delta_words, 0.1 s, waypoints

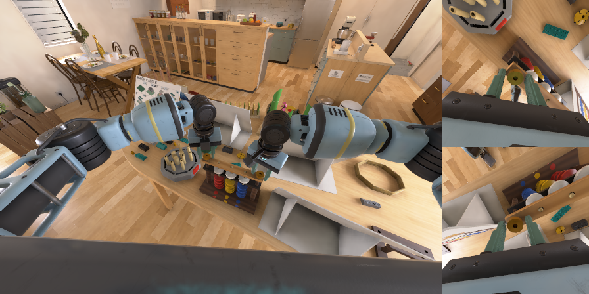R 141 445 305, 0 100 0, -79 0 62, 39. L -57 444 392, 0 100 0, 99 0 11, 38. Base. Head 3 45. Camera 670, 0 71 70, 100 0 0

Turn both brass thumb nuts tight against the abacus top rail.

R down 1 ccw 43 L down 1 ccw 43 B500500500 E500499
